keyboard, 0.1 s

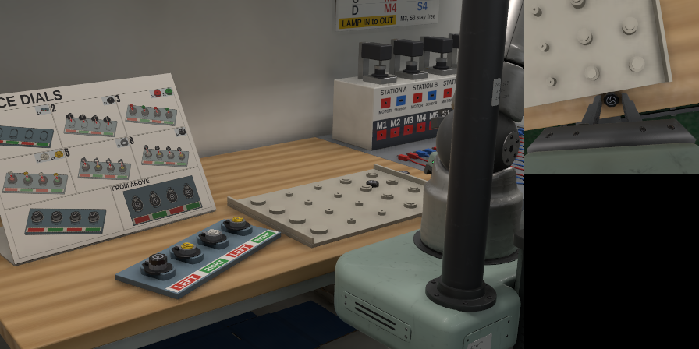R 354 488 1366, -19 95 25, 87 5 49, 37. Base. Camera 507, 0 29 96, 100 0 0

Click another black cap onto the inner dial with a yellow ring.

-
